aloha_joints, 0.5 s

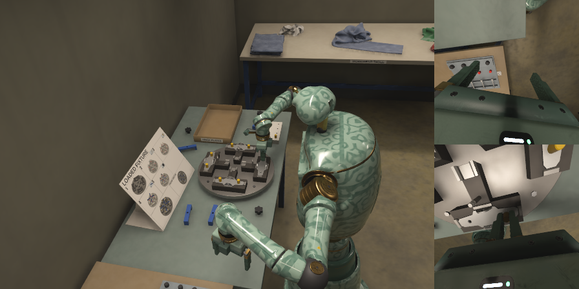R joints 75 65 -78 137 -139 110 35, 343 -250 914, 0 0 -100, 0 -100 0, 13. L joints 132 94 -107 121 -133 133 -131, 341 451 1045, 0 0 -100, -94 34 0, 110. Torso joints 302. Base. Camera 106 1190 2126, 25 -76 -61, -97 -24 -9
[2.307, 1.649, -1.874, 2.116, -2.314, 2.315, -2.284, 1.00, 1.317, 1.138, -1.358, 2.388, -2.418, 1.927, 0.611, 0.11, 0.302, 0.000, 0.000, 0.000]

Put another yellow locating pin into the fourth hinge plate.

[2.307, 1.648, -1.874, 2.117, -2.314, 2.315, -2.283, 1.00, 1.301, 1.138, -1.366, 2.385, -2.432, 1.911, 0.617, 0.25, 0.302, 0.000, 0.000, 0.000]
